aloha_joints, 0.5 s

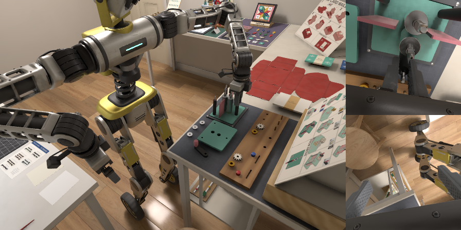R joints 129 81 -133 122 -73 84 -51, 306 -311 193, -16 19 -97, -98 3 17, 110. L joints 89 71 -111 114 -99 70 51, 373 321 89, 1 0 -100, -12 99 0, 15. Torso joints 450. Base. Camera 763 -420 715, -57 50 -65, 71 70 -8
[1.562, 1.237, -1.934, 1.986, -1.730, 1.227, 0.897, 0.14, 2.246, 1.422, -2.328, 2.135, -1.280, 1.458, -0.883, 1.00, 0.450, 0.000, 0.000, 0.000]

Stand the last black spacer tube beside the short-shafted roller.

[1.560, 1.236, -1.935, 1.984, -1.731, 1.225, 0.896, 0.00, 2.059, 1.277, -2.220, 2.016, -1.021, 1.344, -0.265, 1.00, 0.451, 0.000, 0.000, 0.000]
